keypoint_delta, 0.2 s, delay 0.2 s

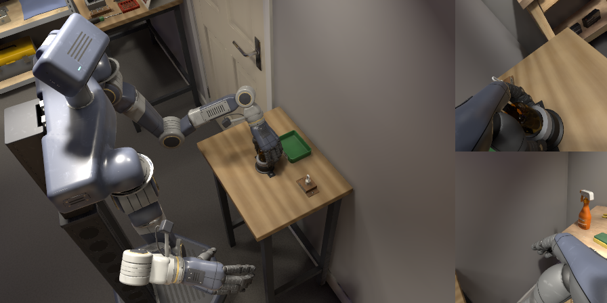R -90 946 440, 50 68 54, 81 -15 -56, 96, tips 15 -12 123, 21 106 124, 4 106 125, -13 107 122, -28 104 102. L 12 1150 921, 0 100 0, -54 0 84, 49, tips 15 -15 124, 22 -80 125, 4 -79 126, -12 -73 122, -28 -75 109. Base. Camera 1197, -8 76 64, 99 10 0

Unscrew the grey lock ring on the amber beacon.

R500500500 L500500499483501448516501553t504470493i498519497m501513497r500501500l500501500 B500500500
